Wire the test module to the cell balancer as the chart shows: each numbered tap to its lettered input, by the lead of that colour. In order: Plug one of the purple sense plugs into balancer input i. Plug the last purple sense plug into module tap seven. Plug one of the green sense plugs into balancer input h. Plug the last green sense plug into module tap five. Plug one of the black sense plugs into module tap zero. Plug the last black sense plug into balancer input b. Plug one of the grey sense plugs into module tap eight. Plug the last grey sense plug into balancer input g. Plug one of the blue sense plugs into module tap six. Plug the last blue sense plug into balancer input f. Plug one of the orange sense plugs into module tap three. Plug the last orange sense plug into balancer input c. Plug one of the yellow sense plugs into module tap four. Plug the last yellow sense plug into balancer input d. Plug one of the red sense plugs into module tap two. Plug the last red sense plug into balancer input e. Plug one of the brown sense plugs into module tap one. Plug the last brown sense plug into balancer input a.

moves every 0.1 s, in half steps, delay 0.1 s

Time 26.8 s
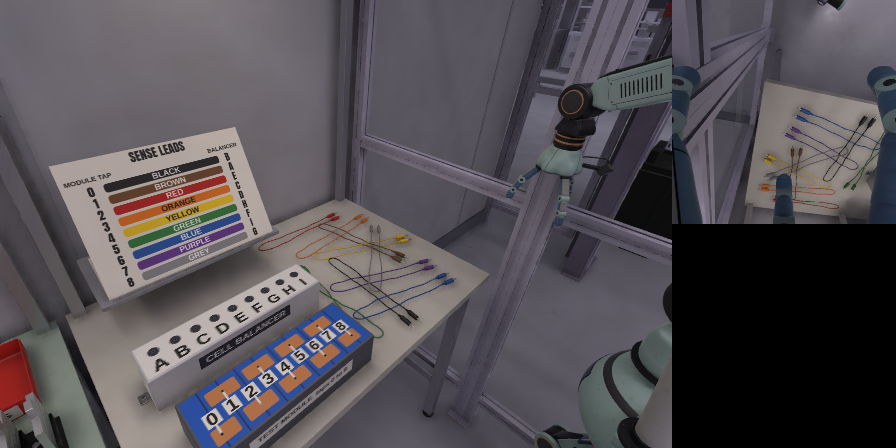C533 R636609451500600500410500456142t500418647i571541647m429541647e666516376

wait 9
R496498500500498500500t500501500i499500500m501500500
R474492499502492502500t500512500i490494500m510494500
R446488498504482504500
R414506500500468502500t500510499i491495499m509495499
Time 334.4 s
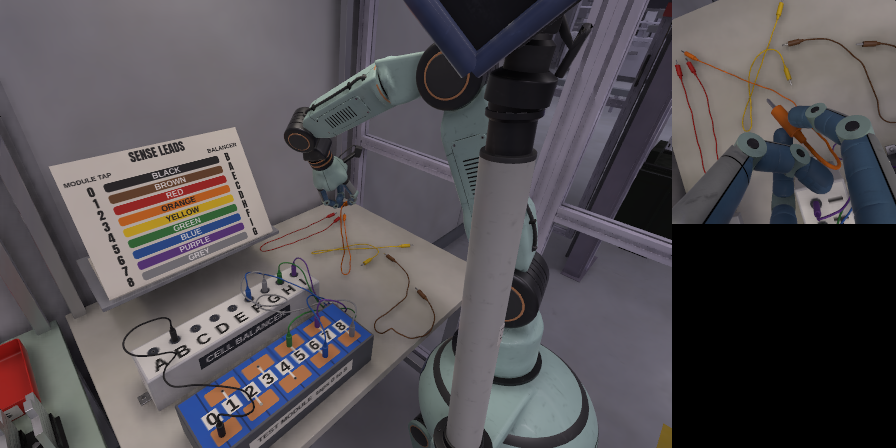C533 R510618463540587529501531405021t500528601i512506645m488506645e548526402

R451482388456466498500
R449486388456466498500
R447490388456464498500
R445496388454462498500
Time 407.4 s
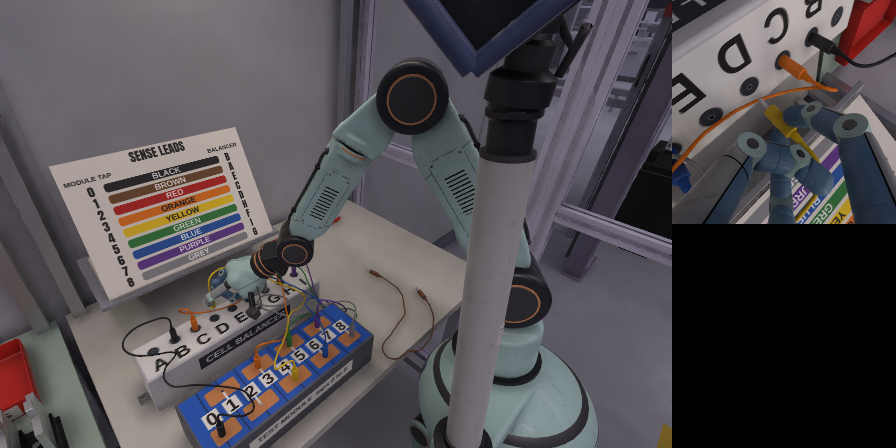C533 R437647399424565501435424505018t500528600i511502643m488502643e530533393

hold
hold
hold
R500504500500502502500
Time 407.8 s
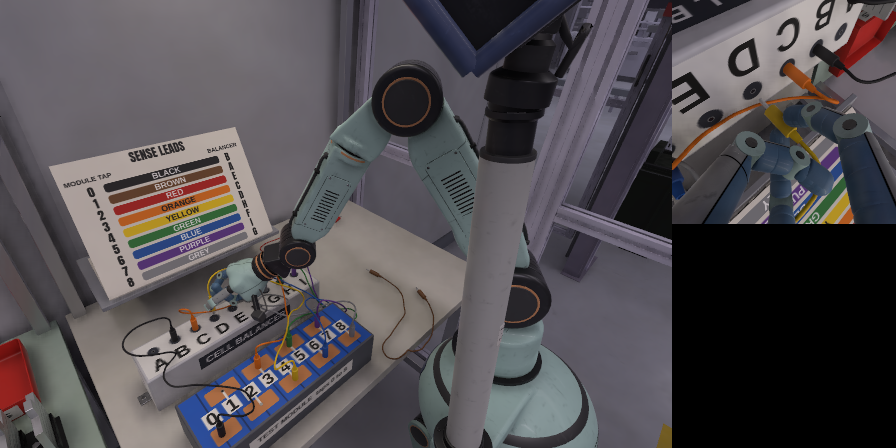C533 R437648399423564498436423497018t500528600i511502643m488502643e529534394

R500508500
R500512500
R500512500
R500512500
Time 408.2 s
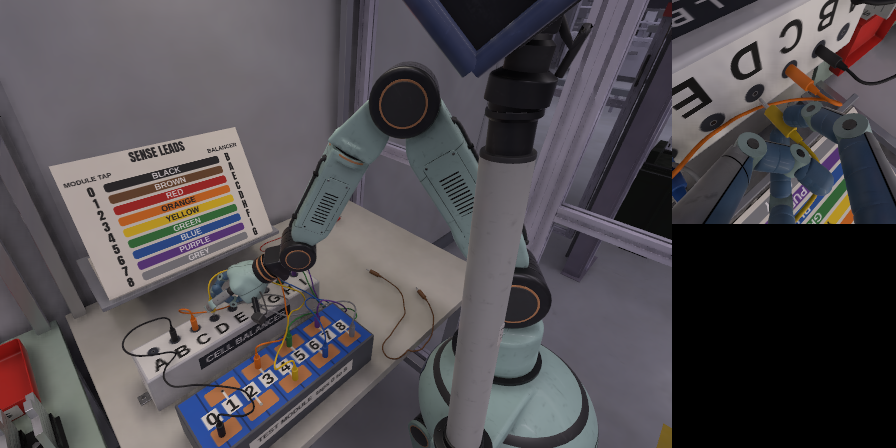C533 R437650399423564499436423498018t500528600i511502643m488502643e528535394

R500512500
R500514500
R500516500
R502514500
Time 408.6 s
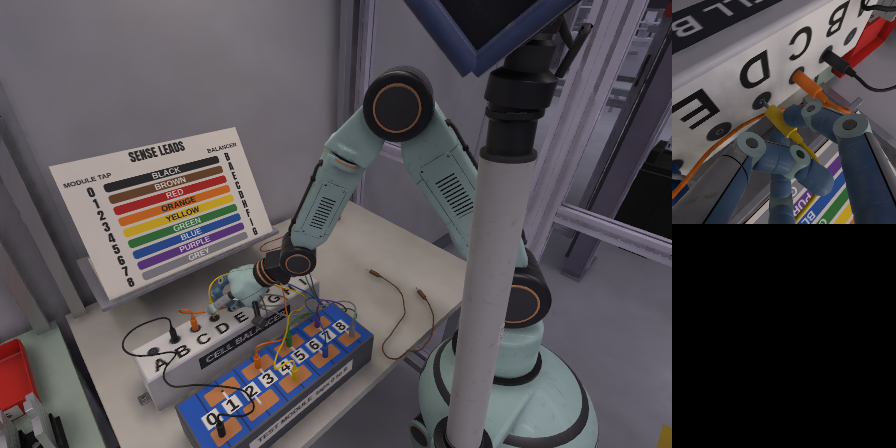C533 R437652399423563499437423498018t500528600i511502643m488502643e526536395

R500510500
R500506500
hold
hold
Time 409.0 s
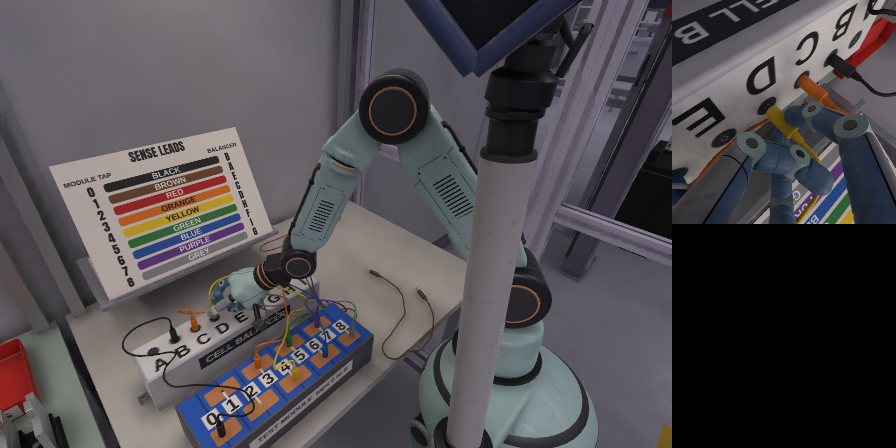C533 R437654399423563499437423498019t500528600i511502644m488503643e525537395

Ri503503499m497503499
Ri507504499m493504499
Ri507504499m493504499
Ri507503499m493503499
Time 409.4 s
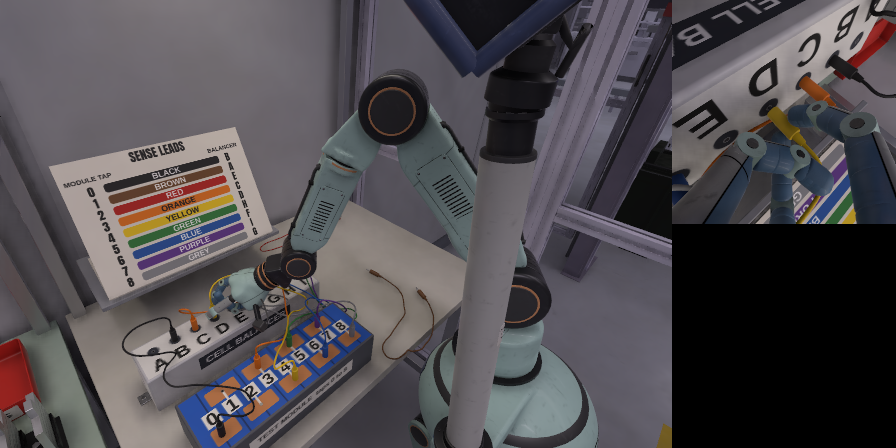C533 R437655399423564499436423498024t500528600i515505643m484506642e525537395

Rt500500501i504503502m497503502
Rt500500502i500503503m501502503
Ri496501502m504500502
Rt500500502i497501502m503500502
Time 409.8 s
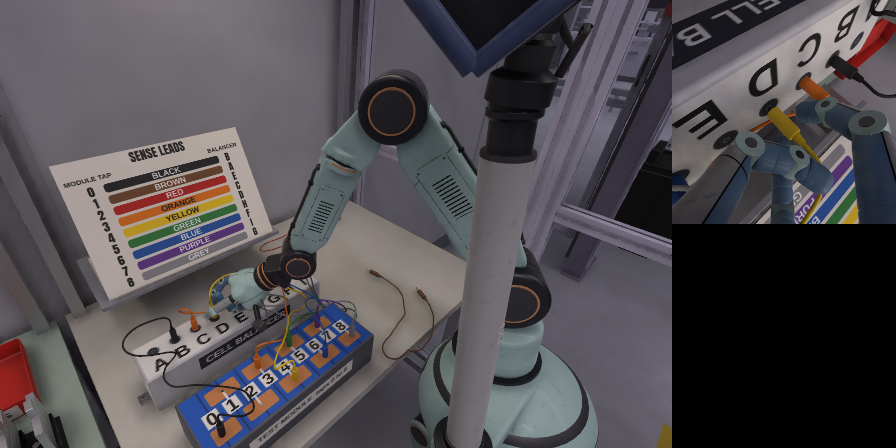C533 R437655399423564499436423498031t500528601i520509645m481509644e524537395

Ri498500502m502500502
hold
hold
hold
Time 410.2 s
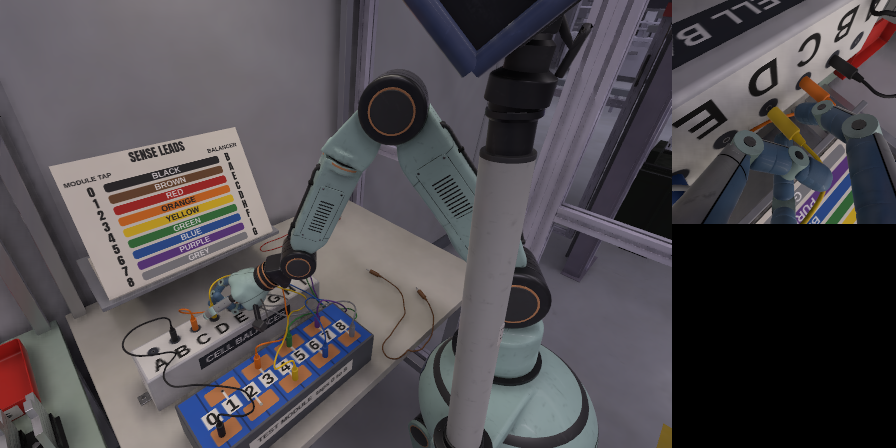C533 R437655399423564499436423498028t500528602i517509647m483509647e524537395

hold
R502492500
R504486500
R506482500
R506484500
hold
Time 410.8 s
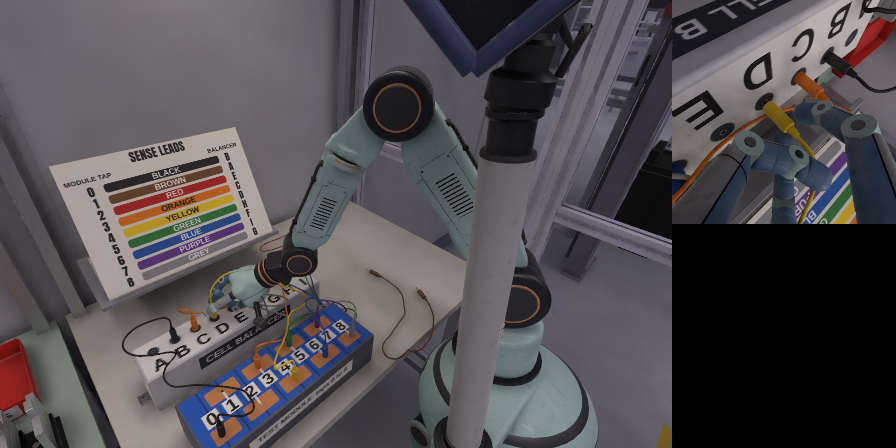C533 R438652399423563499437423498028t500528602i517509647m483509647e527536395

hold
R500500500
hold
Ri492496500m507496501
Ri485492492m515492492
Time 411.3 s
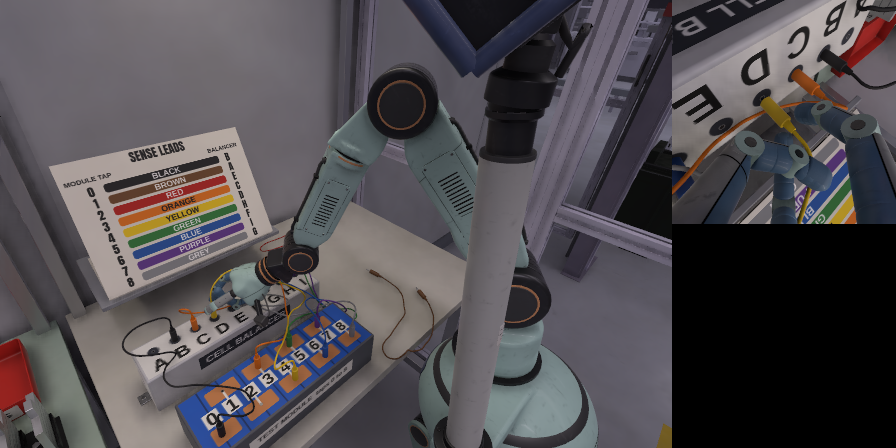C533 R438651399423564499436423498028t500528603i517509647m484509647e528535394

Ri485492492m515492492
Ri486492491m515492491
Ri485494490m515494490
hold
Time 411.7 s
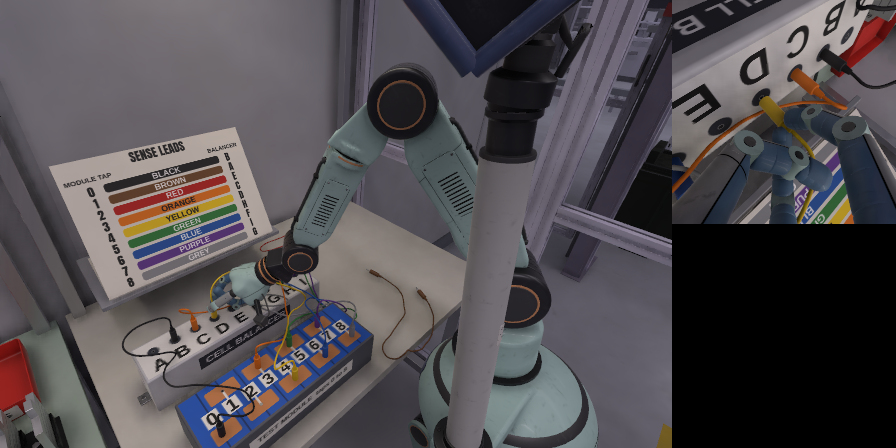C533 R438651399423563499437423498016t500528603i509503644m491503644e528535394

Rt500500498i485496491m515496491
Rt500500497
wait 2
R500506500
R498514500
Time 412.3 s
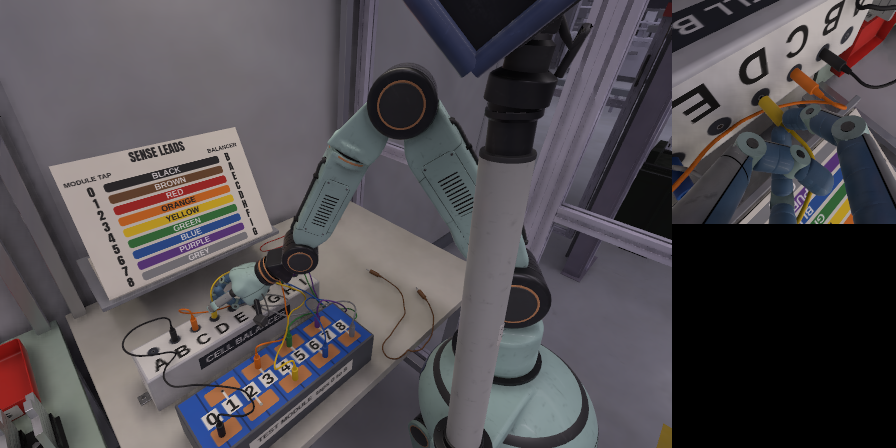C533 R438651399423563499437423498015t500528600i509502643m491502643e528535394

R500520500
R500526500
R500524500
hold
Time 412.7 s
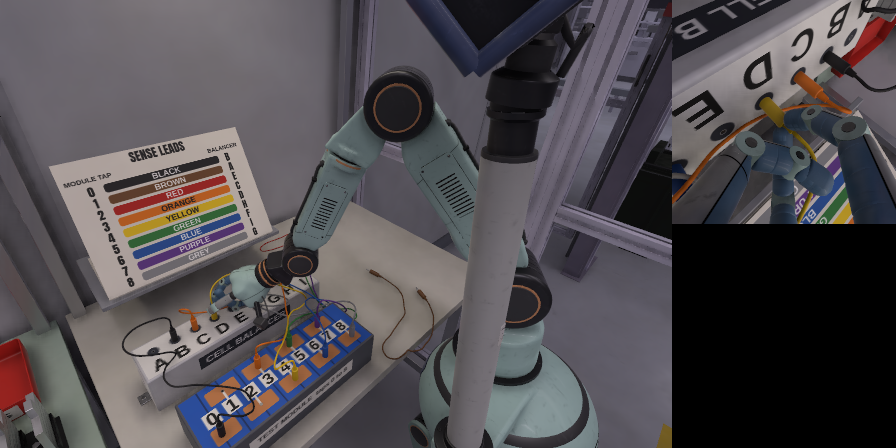C533 R437653399422563499437422498016t500528600i509504643m491504644e526536395

R500506500
R498496500
R498494500
hold
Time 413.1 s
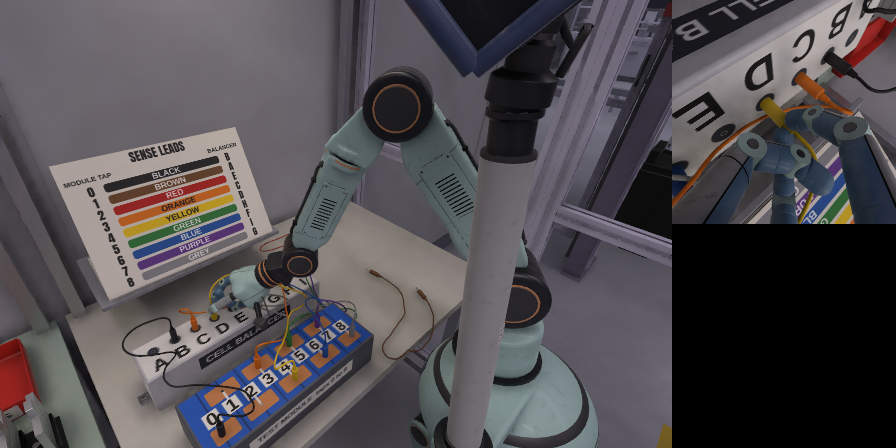C533 R437652399423563499437423498016t500528600i509504643m491504644e526536395

R502500500i485497492m515497492
Rt500500501
Rt500500502i503502499m498502499
Ri507504499m493504499
Rt500500502i507504499m493504499
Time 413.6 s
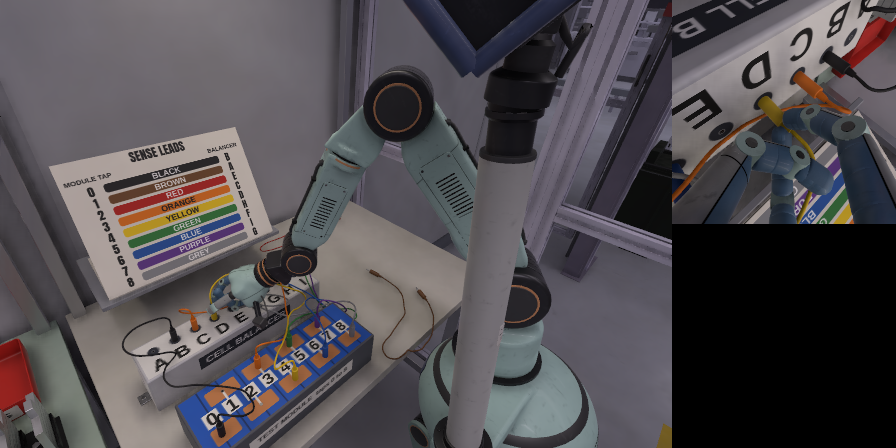C533 R437652399423564499436423498016t500528600i509503643m491503643e526536395

Ri507504499m493504499
Rt500500498i505504502m494504502
Ri502503503m498503503
Ri499501503m501502503
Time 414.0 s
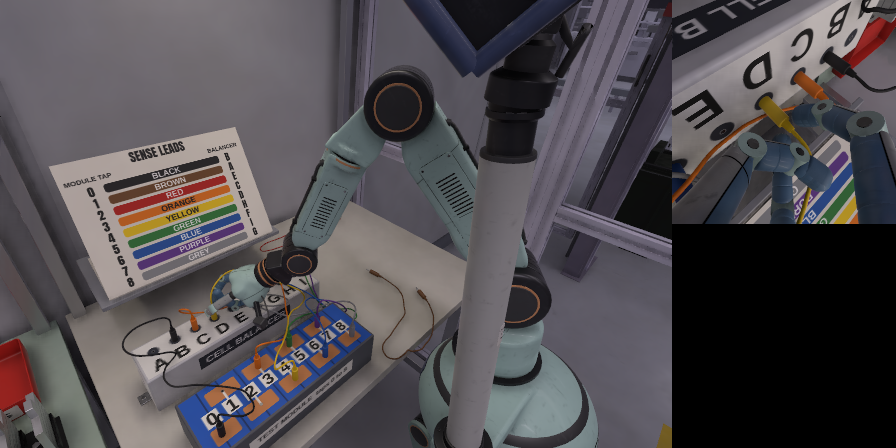C533 R438652399423564499436423498028t500528602i517507642m483507642e526536395

Ri499501503m501501503
Ri499500502
Rt500500501
Rm501500500
Rt500500502
Rt500500502
R502496502500500502500
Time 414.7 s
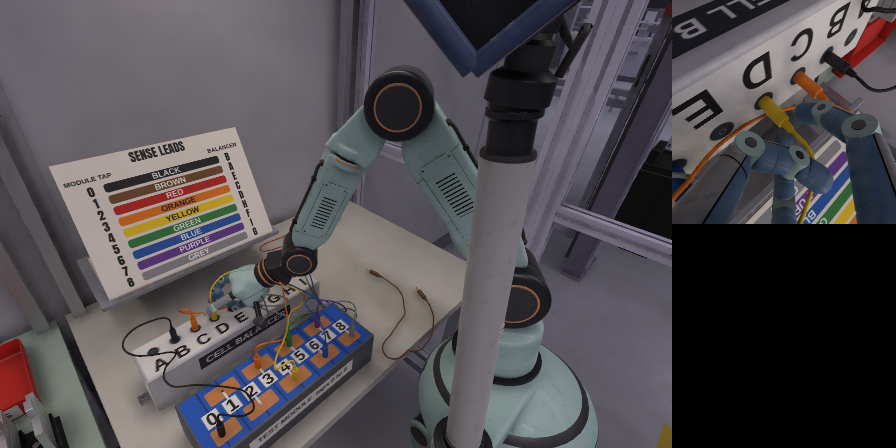C533 R437652399423564499436423498029t500528601i517509647m483510647e526536395

R514474509502500504500
R529450523506500504500
R546440552520496501500
R558448580532492497500
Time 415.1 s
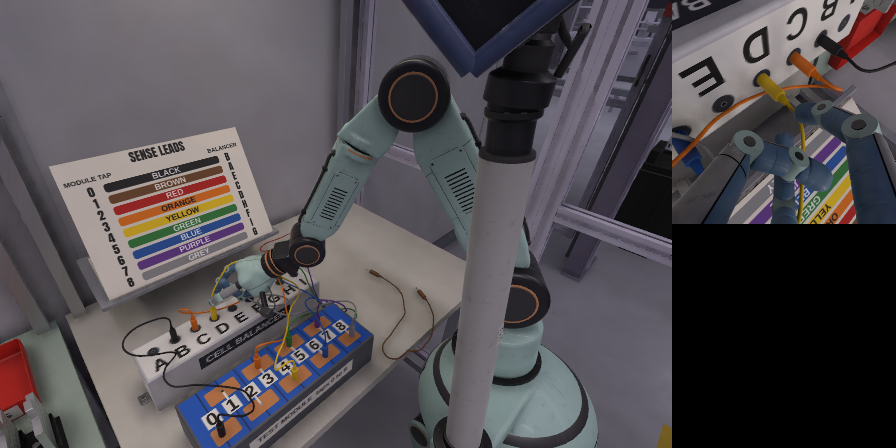C533 R442645402421562501438422494028t500528602i517509647m484510647e532532395

R558464600540488490500
R555480608543486486500
R553492612547484480500
R551500612545486474500
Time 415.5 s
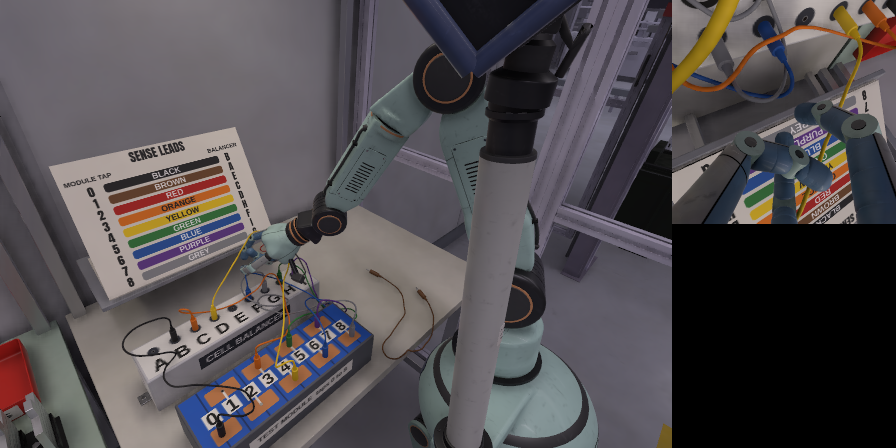C533 R455638424426566513435433465028t500528602i517509647m484510646e545526397

R549504616531500467500
R547506618516518463500
R547508622508530462500
R547516620504530460500
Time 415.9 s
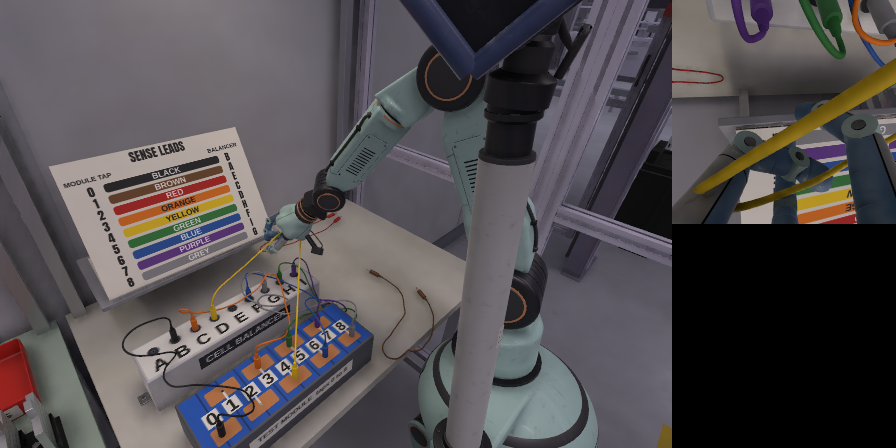C533 R466640449446579529419461456028t500529602i517509647m486510646e548525400

R541528610506520456500
R537530605510508454500
R539526604514490453500
R541528604514478451500
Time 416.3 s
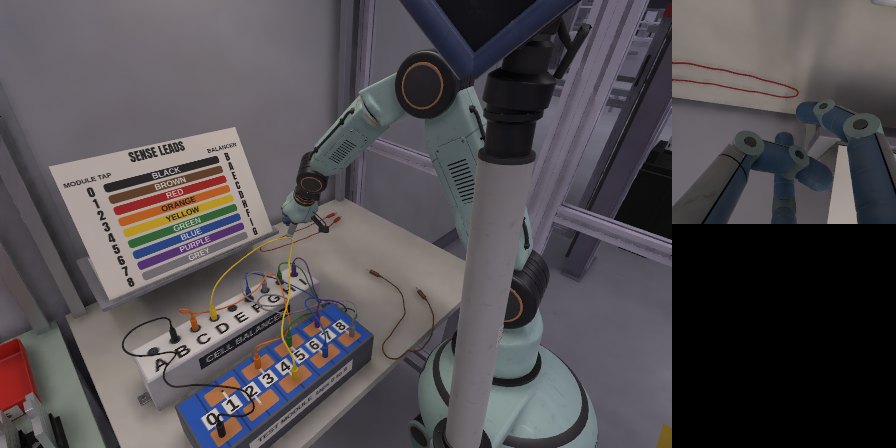C533 R476645474478588541407493464029t500528602i518510647m484510646e542531408

R536532601514472451500i499500500
R532534599514472449500
R535538605514472447500
R537542608514474447500
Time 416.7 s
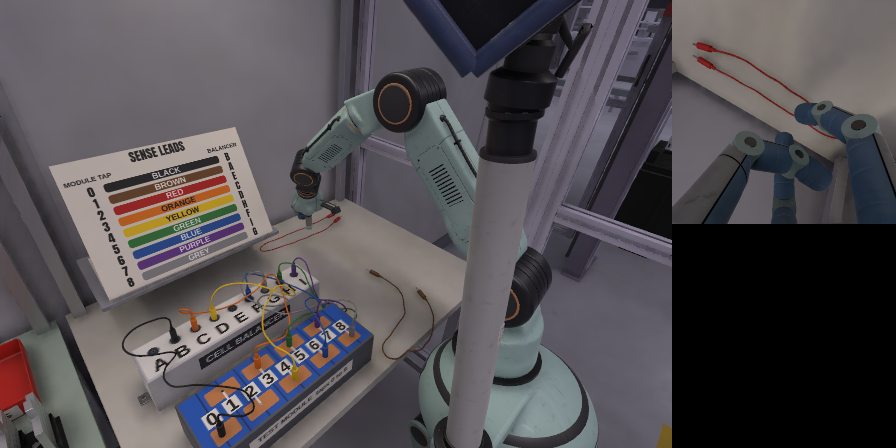C533 R486652497502588547421530447028t500528603i517510647m484510647e535541419

R537546608512478449500
R537550606510482454500
R537556606508484456500
R534560601508488462500
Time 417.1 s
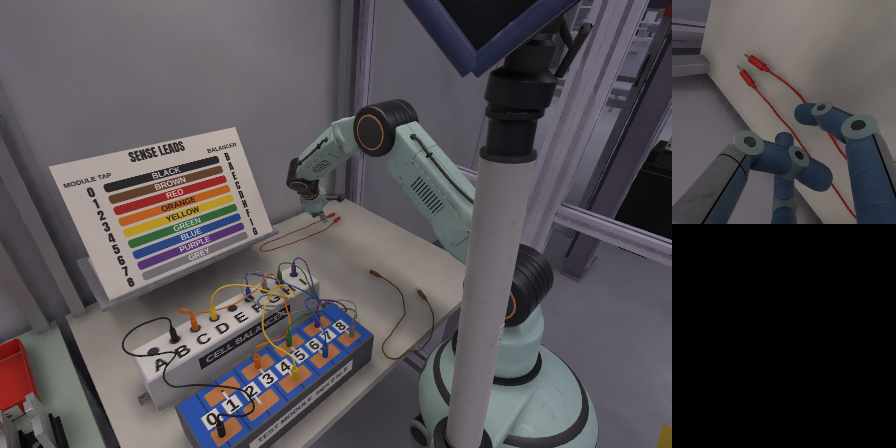C533 R495661521525580555447559439028t500528602i517510647m484510647e527558433

R525560575507494474500
R518552549505498484500
R507532524
hold
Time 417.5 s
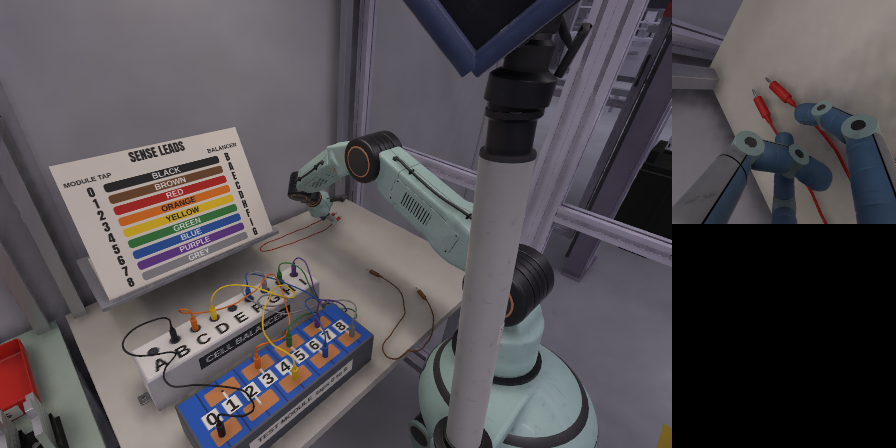C533 R501672535537573558461569439028t500528603i517510647m484510647e524578443

R498502500
hold
hold
hold
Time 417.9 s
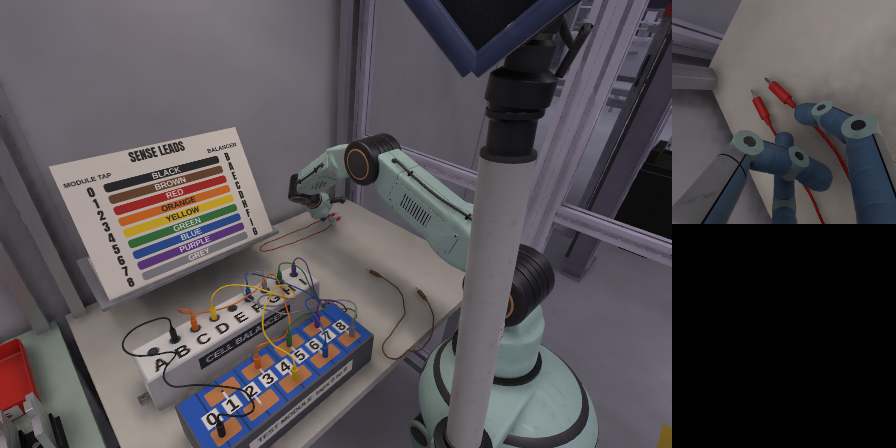C533 R501673536537572558461569439028t500528602i517510647m484510647e524580443

R504502508
R511504518500498500500
R517510527
R519516529
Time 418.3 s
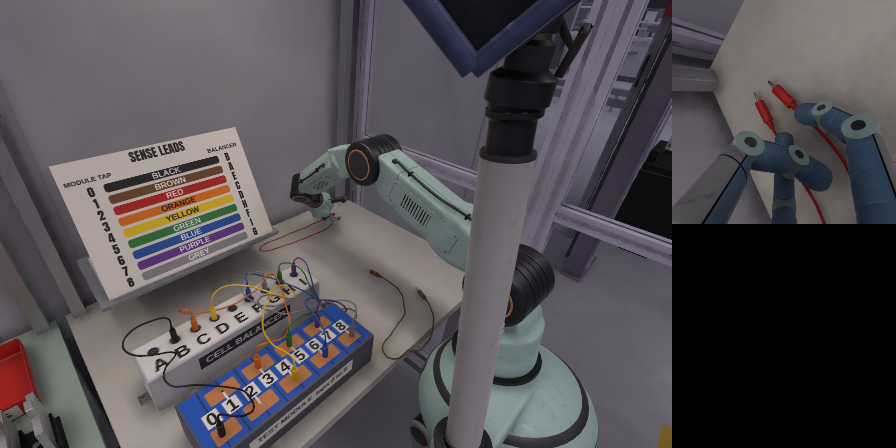C533 R503674538536572559461569439028t500528602i517510647m484510647e524580444

R517524527
R515528523500498498500
R511528514
R504522508
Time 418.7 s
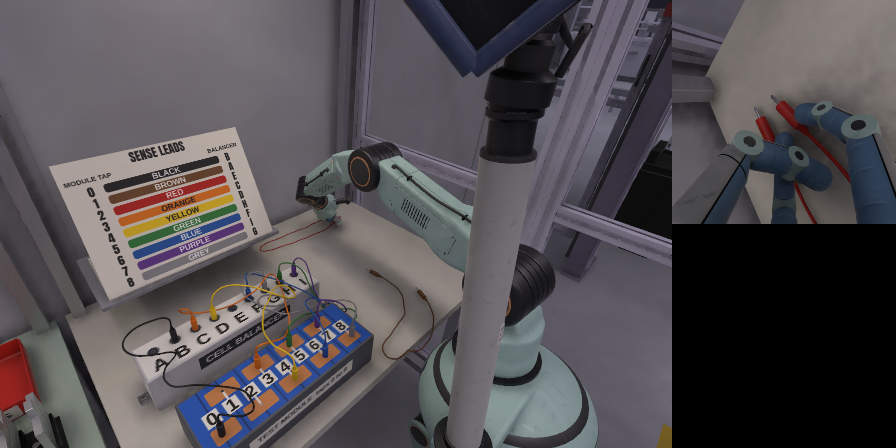C533 R506679544537572559462569438028t500528603i517510647m484510647e526586448

R500512504
hold
Ri500503501m498502502
Ri501505501m497503502
Ri491499500m508497500
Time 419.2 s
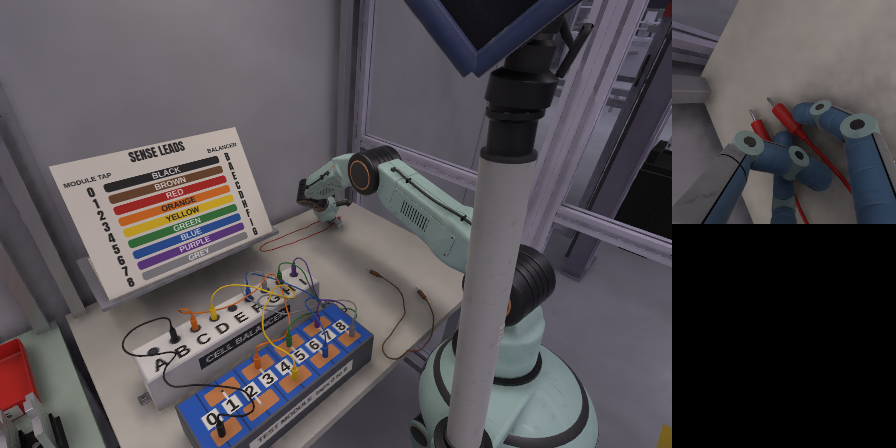C533 R506681544537572559462569438027t500528602i516508646m485508646e526589449

Ri486494494m515492492
Rm514493492
Ri492498496m511497493
Ri492501497m510501495
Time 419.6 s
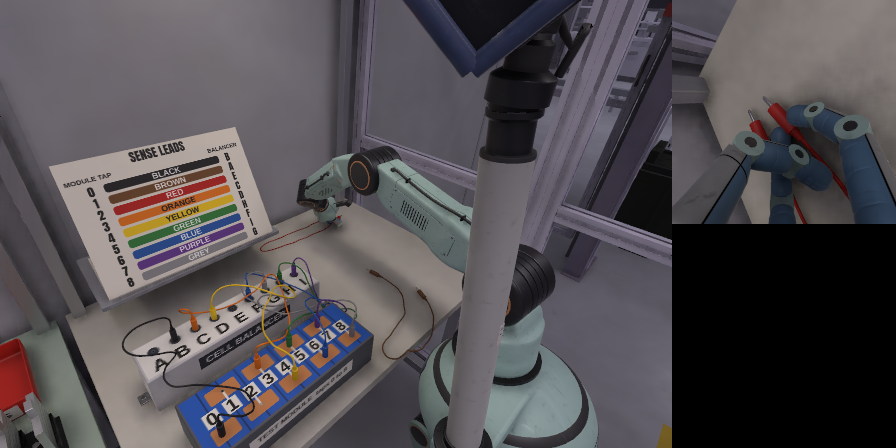C533 R507681545537572559463569438019t500528603i512504645m489503644e526589449

Rm509502496
Rt500500498i491500496m508502497
hold
hold
